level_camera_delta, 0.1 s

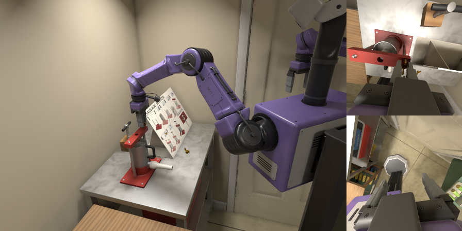R 554 344 938, 0 100 0, 94 0 34, 94. L -181 480 925, -1 100 1, 34 0 94, 17. Base. Camera 722, -3 43 90, 100 6 0

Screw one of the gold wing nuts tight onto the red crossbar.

R499500501 L500497500500512499484 B500500500
